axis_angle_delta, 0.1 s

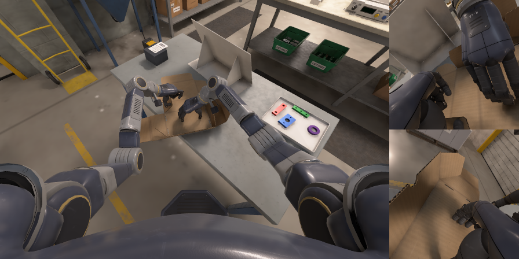R 529 18 817, 1 2 -100, -15 99 2, 77, tips 15 1 125, 21 93 125, 4 94 126, -13 94 122, -27 93 108. L 614 106 849, 10 -14 -98, -58 79 -17, 29, tips 17 -16 107, 16 -78 108, 6 -44 75, -10 -40 66, -22 -39 59. Base. Head 0 60. Camera 95 -1 1454, 50 0 -87, 0 -100 0

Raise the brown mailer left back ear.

right position: -0.1 -0.1 -1.8; rotation: -0.86 0.51 -0.07 1.2; gripper: 8.1; thumb: -0.3 0.3 0.0; index: -0.1 0.0 0.0; middle: -0.3 1.2 0.1; ring: 0.0 0.0 0.0; little: 0.0 0.1 -0.1
left position: 0.4 -1.2 -2.4; rotation: -0.67 -0.51 0.54 0.1; gripper: 2.9; thumb: 0.0 0.0 0.0; index: 0.0 0.0 0.0; middle: 0.1 0.0 0.0; ring: 0.0 0.0 0.0; little: 0.1 0.0 0.1
base: 0.0 0.0 0.0
